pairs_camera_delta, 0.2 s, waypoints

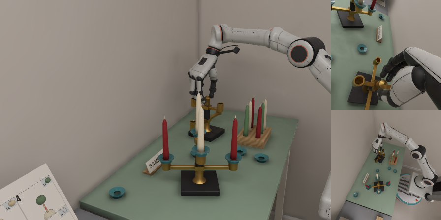R 193 -63 1407, 17 88 44, -82 37 -43, 33, tips 21 39 177, 34 94 178, 9 94 178, -14 57 94, -30 55 85. Base. Camera 627, -3 -94 -34

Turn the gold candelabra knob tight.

position x=+0 y=+5 z=+0 rotation rx=-0.2 ry=-9.8 rz=-5.0 grip=-6 thumb thumb_x=+0 thumb_y=+4 thumb_z=-1 index index_x=+0 index_y=-5 index_z=-1 middle middle_x=+0 middle_y=-2 middle_z=+0 ring ring_x=+0 ring_y=+0 ring_z=-1 little little_x=+0 little_y=+0 little_z=-1 | base forward=+0 left=+0 turn_left=+0.0
